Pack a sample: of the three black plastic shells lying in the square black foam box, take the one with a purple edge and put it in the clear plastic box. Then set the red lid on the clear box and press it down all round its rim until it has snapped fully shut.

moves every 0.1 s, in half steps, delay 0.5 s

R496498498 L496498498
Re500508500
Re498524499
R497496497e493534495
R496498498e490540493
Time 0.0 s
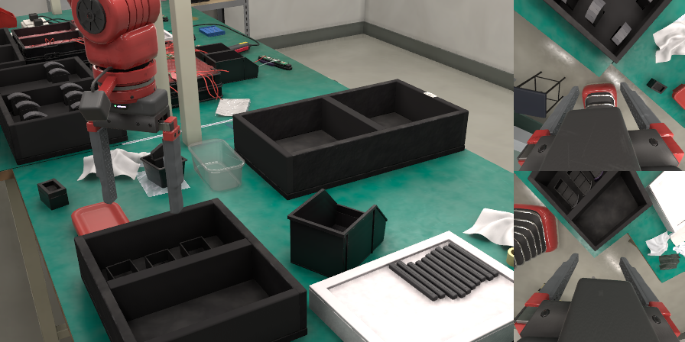C526 R463593426500600500594500466080e422511451 L341607602500600500594500467080e304533569

Re491540490
Re488542486
R498498499e490540483
R497498503500500500460e490538483 L496496498
R498496519504506495460e484540482 L498476499e496478509
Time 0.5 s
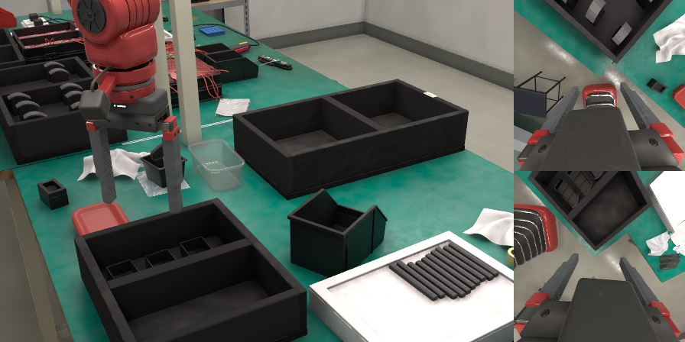C526 R463593426500600500594500466080e421514450 L341607602500600500594500467080e303533569

R501492548512514492460e475536492 L496448498e490454513
R503490584519524486460 L496412498e484424521
R507482614526534481460 L496384498e483402525
R509478637531542479470e439532504 L494368498e484388528
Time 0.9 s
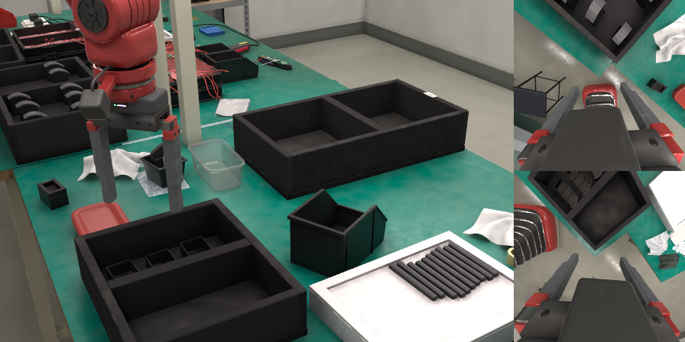C526 R463593426500600500594500466080e420520449 L341607602500600500594500467080e304533569

R512472649533546475500e438542486 L496360498e485376530
R511472657534548476500e438550478 L495360496e485370530
R508474663536546476500 L496362494
R507474666539546475500 L495376496e492394518
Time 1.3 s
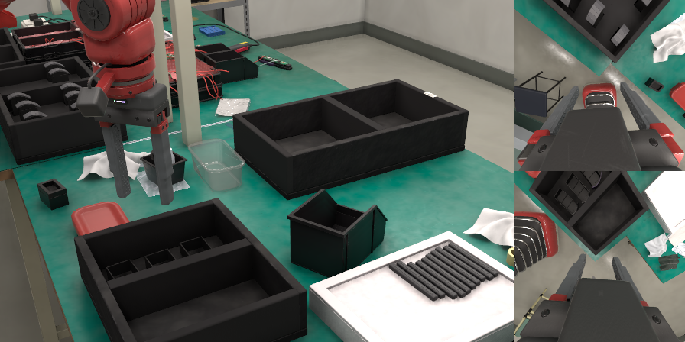C526 R464592431504600503592498461043e416526447 L341601602500600500594500467080e302528571

R509474665540548474500 L497396497
R507474660539546475500 L498428499
R509470650537544475500 L499456497
R507474629533538479500e479544539 Le506488501
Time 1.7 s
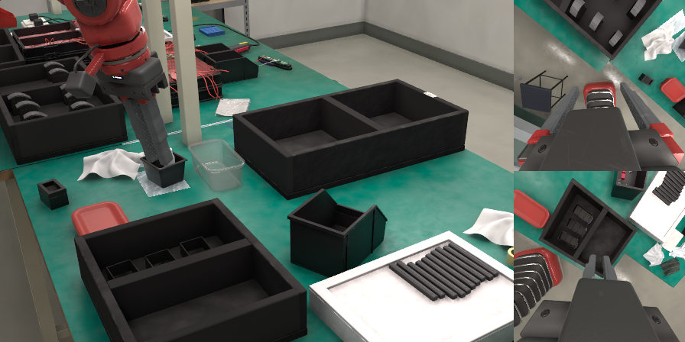C526 R467589452519597515580494440013e406532446 L341581602500600501594500466080e299510574

R507476605528532481500 L497492497
R507480570521522487500
R506486537
hold
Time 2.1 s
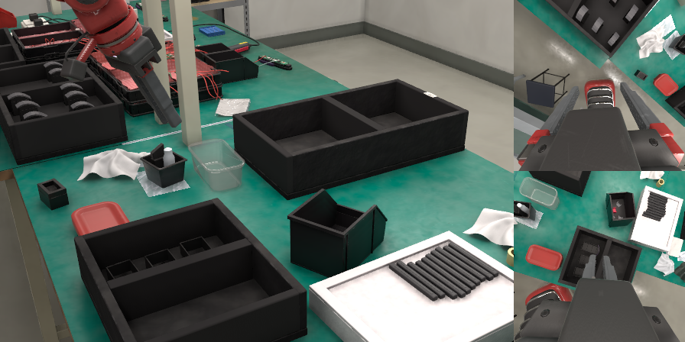C526 R468585478537590525562497421013e398538446 L340564602500600500594500467080e297496576

R500494504503502497500
hold
hold
hold
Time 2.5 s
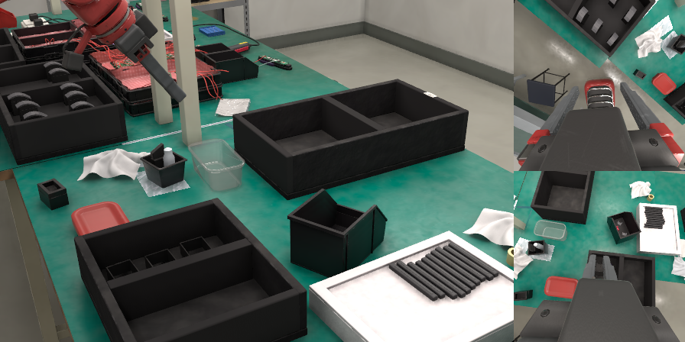C526 R469583495549582529547503412013e395544452 L341562601500600500594500466080e298495577

hold
R496496498
R497494497 L494496498
R495494496
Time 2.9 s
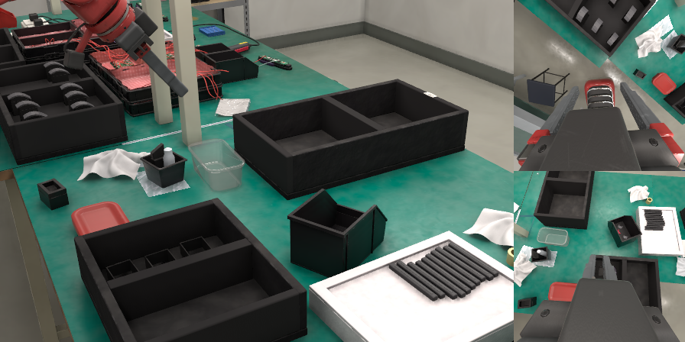C526 R470582498552580530544505410013e395544452 L341562601500600500594500466080e298495577

hold
hold
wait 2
R498500499 L496500498
R498506499 L496506498
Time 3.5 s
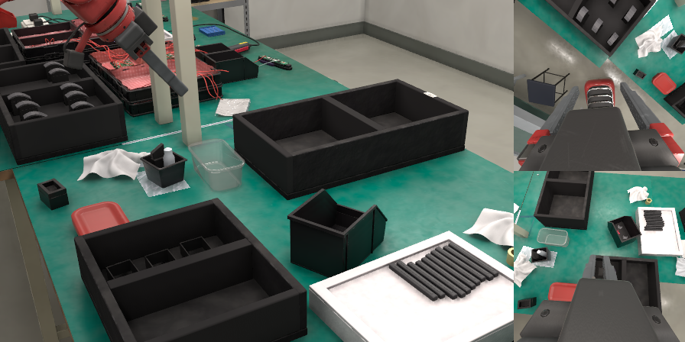C526 R470581498552580530544505410013e395544452 L340562601500600500594500466080e298495577

R498516499e502520505 L496518498e502522501
R496528498e502534505 L496530498e502536501
R496542498e501546503 L496542498e502550501
R498552499e501556503 L496554498e502556501
R498564499e498564504 L496564498e502562501
R498568499e498568504 L496570498e502566501
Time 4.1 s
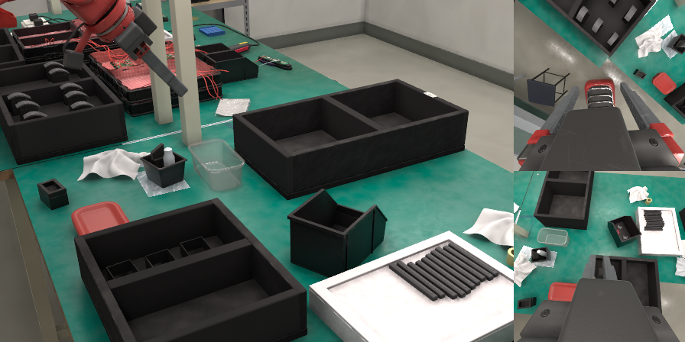C526 R470582498552580530544505410013e395545452 L340562601500600500594500466080e298495577

R496564498e500566504 L496564498e502564501
R496560498e501562503 L496560498e502562501
R496558498e501562503 L498558499e502562501
R496560498e501562503 L498560499e502562501
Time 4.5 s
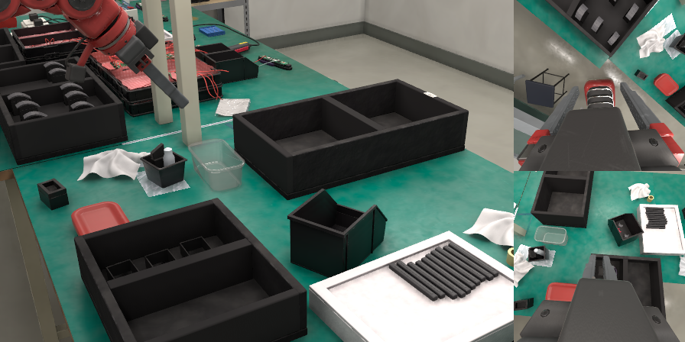C526 R470588498552580530544505410013e395550452 L340568601500600500594500466080e298501577

R498560499e501564503 L498560499e502562501
R498560499e503564503 L498560499e502564501
R498560499e503564503 L496560498e502564501
R497560497e501564503 L496560498e502564501
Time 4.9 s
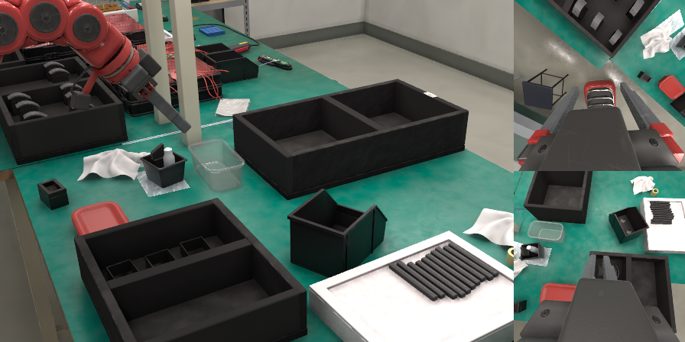C526 R470597498552580530544505410013e395561452 L340578601500600500594500466080e297511577

R496556498e501560503 L496558498e502560501
R496556498e501560503 L496558498e502560501
R498558499e501562503 L496560498e502562501
R498560499e503564503 L499560497e502564501
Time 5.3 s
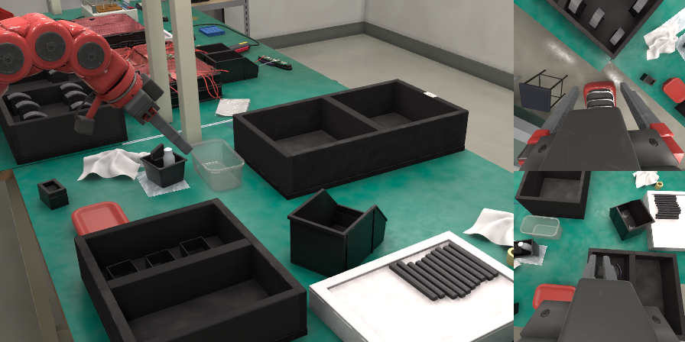C526 R470608498552580530544505410013e395570452 L340589601500600500594500466080e298521577

R498562499e503566503 L498562499e502564501
R498560499e501564503 L498562499e502564501
R498558499e501564503 L496560498e502564501
R498560499e501564503 L496562498e502564501
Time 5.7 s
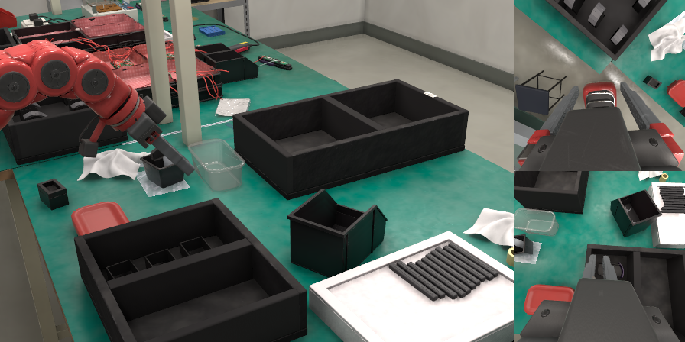C526 R470618498552580530544505410013e394580452 L340598601500600500594500466080e297530577

R496560498e501564503 L496560498e502564501
R497560497e501562503 L498560499e502562501
R498552499e503560503 L498554499e502560501
R498544499e506554502 L499544497e502554501
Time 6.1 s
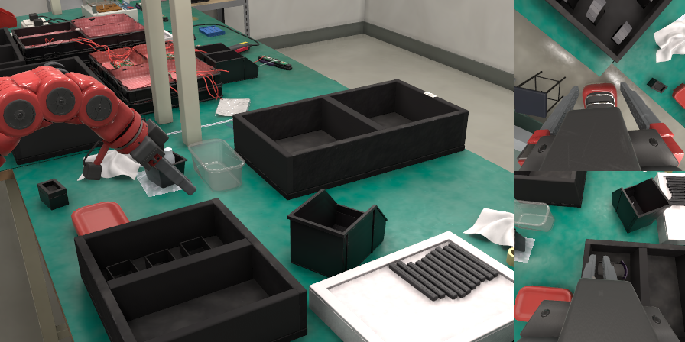C526 R470626498552580530544505410013e395590452 L340607601500600500594500466080e298540577

R498532499e506542502 L496532498e504544502
Re506524502 L496520498e502526501
L496510498
hold
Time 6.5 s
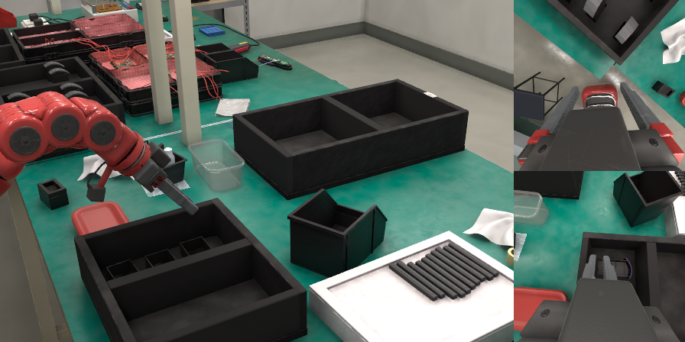C526 R470637498552580530544505410013e395600452 L340618601500600500594500467080e297550577

hold
R498500499
hold
hold
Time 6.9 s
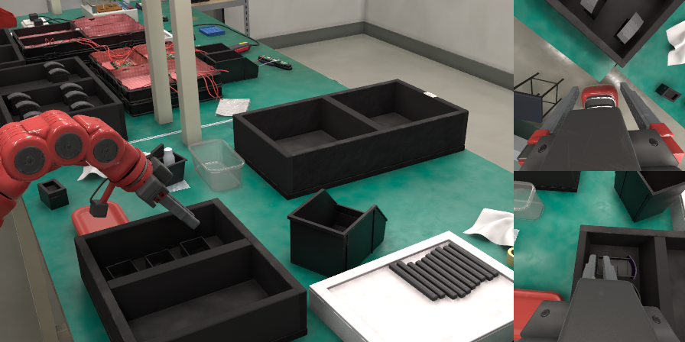C526 R470644498552580530544505410013e395607452 L340624601500600500594500466080e298558577

R498500499
R497514501
R497530503
R495542502
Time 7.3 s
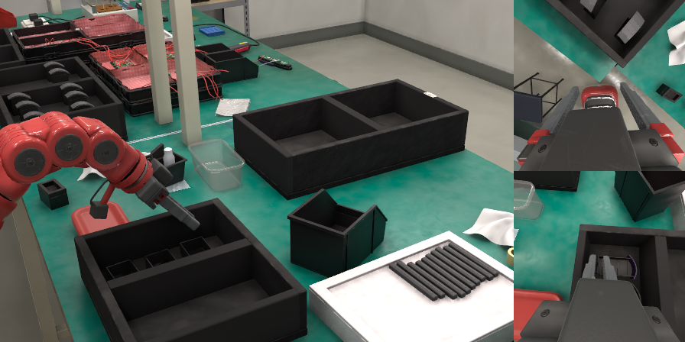C526 R470644498552580530544505410013e395607452 L340625601500600500594500466080e298558577

R496544500
R496540500
R496536498
R496524498
hold
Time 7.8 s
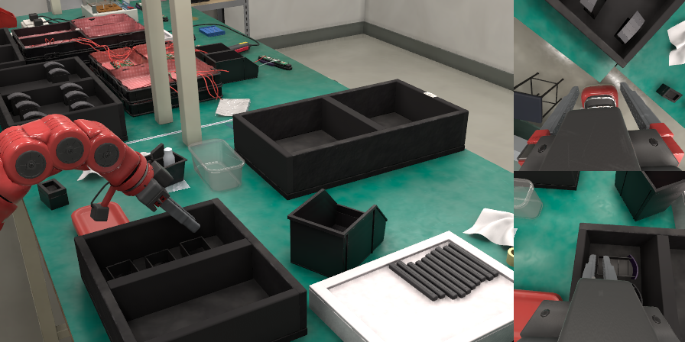C526 R470646498552580530544505410013e395608453 L340625601500600500594500466080e298558577

R499502497500500500500
hold
hold
R498496499
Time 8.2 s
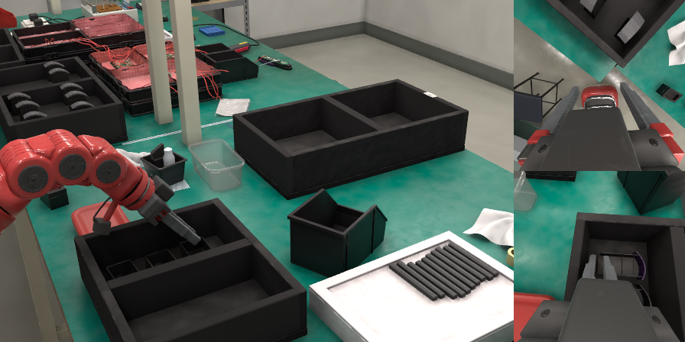C526 R470652498552580530544506410013e393612453 L340625601500600500594500466080e298558577

R498496499500500500487
hold
hold
hold
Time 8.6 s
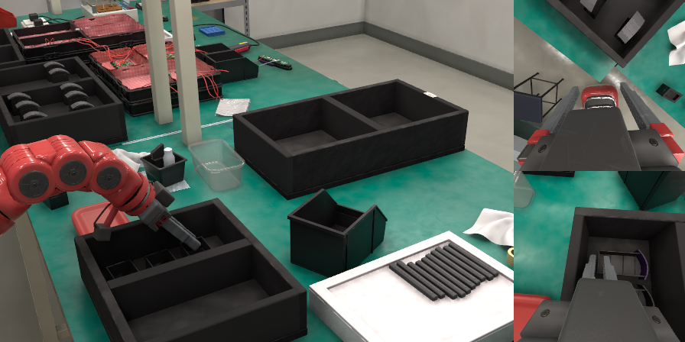C526 R470655498552580530544505410013e392613453 L340625601500600500594500466080e298558577

hold
hold
R498468499
R497434501
R499388502
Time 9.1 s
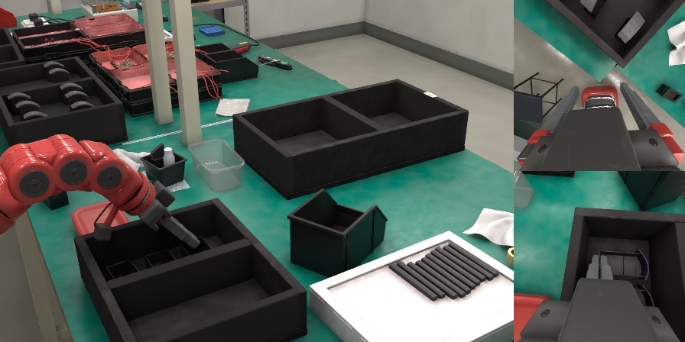C526 R470655498552580530544505410002e393613453 L340625601500600500594500466080e298558577

R499362508
R500372546
R503398589
R506440633498502499500
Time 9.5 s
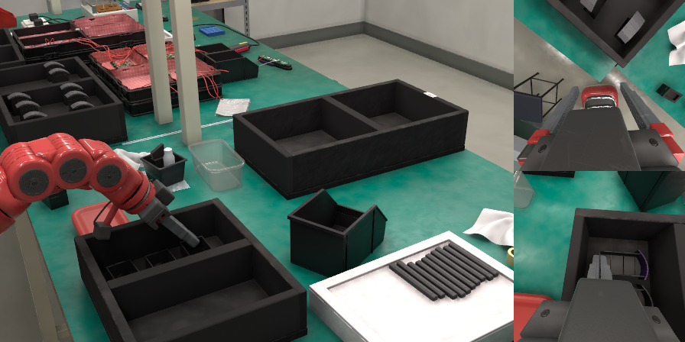C526 R470653498552580530544505410001e393613453 L340625601500600500594500466080e298558577

R506466662
R506486673
R504494674
R505494674498504499500
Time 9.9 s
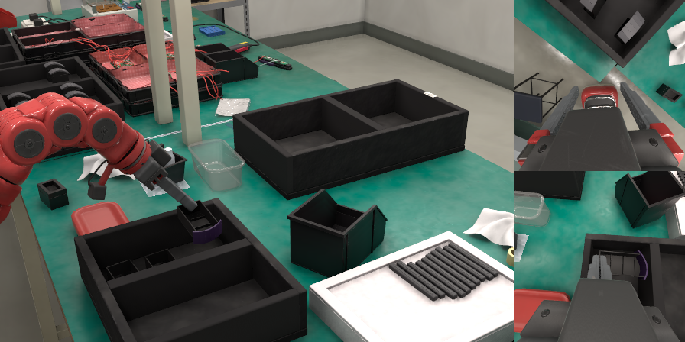C526 R470634501552580530544505410001e398603453 L340625601500600500594500467080e298558577

R505494674
R505496676499504497500
R504496674499504497500
R502496667
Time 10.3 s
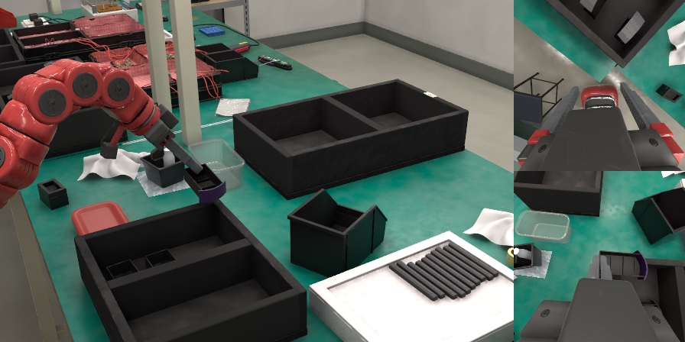C526 R472629525552580529543505410001e404598473 L340625601500600500594500466080e298558577

R500500652497504497500
R499512628
R495526602
R496544566
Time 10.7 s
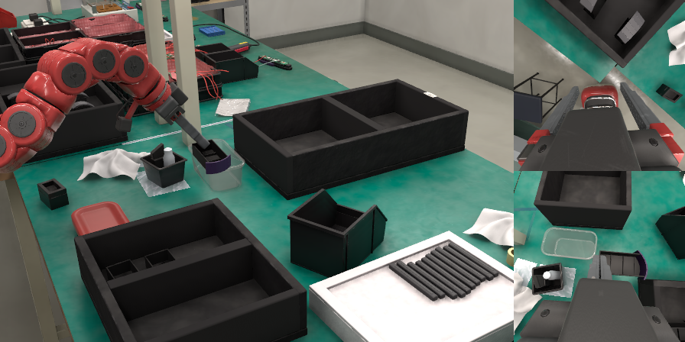C526 R474629552552580529542505409001e404596500 L340625601500600500594500466080e297558576

R495554537
R498544514
hold
hold
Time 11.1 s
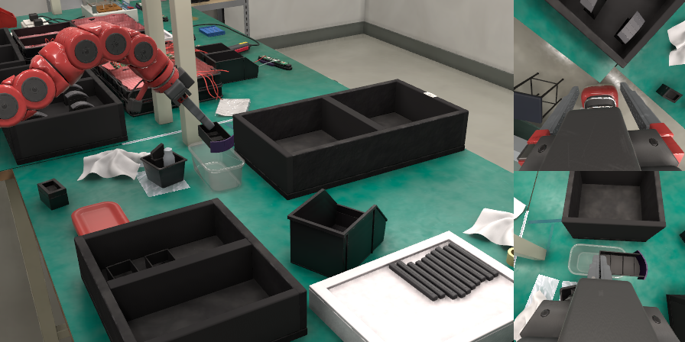C526 R475630574553580528540505409001e400589527 L340625601500600500594500466080e297558576

R498500499
hold
hold
R500520500
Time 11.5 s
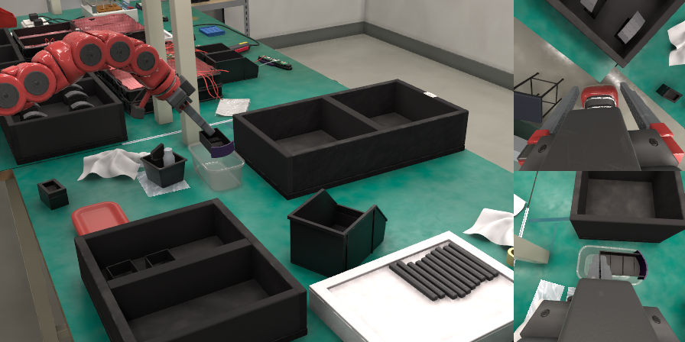C526 R475637583553580527540504408001e397588536 L340625601500600500594500467080e297558576

R501544498
R501564498
R497570497
R497558497
R497546497
